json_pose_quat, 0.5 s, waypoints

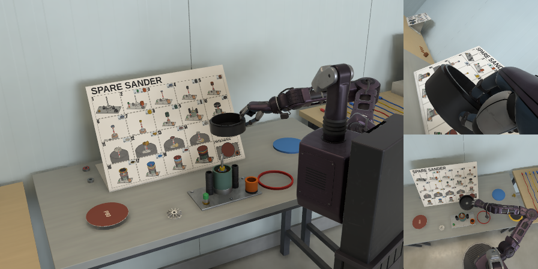R 496 -142 249, 44 28 -85, 71 48 52, 4, tips 14 37 102, 18 54 104, 3 52 106, -9 34 55, -18 33 50. Base. Camera -564 1095 952, 66 -63 -42, -70 -71 -4
{"arm": {"position": [0.496, -0.142, 0.249], "rotation": [0.133, 0.452, 0.849, 0.238], "gripper": 0.004, "thumb": [0.014, 0.037, 0.102], "index": [0.018, 0.054, 0.104], "middle": [0.003, 0.052, 0.106], "ring": [-0.009, 0.034, 0.055], "little": [-0.018, 0.033, 0.050]}, "base": [0.000, 0.000, 0.000]}

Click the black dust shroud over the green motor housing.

{"arm": {"position": [0.464, -0.069, 0.216], "rotation": [0.095, 0.329, 0.904, 0.257], "gripper": 0.000, "thumb": [0.016, 0.053, 0.094], "index": [0.018, 0.045, 0.101], "middle": [0.003, 0.046, 0.103], "ring": [-0.009, 0.034, 0.054], "little": [-0.017, 0.033, 0.050]}}
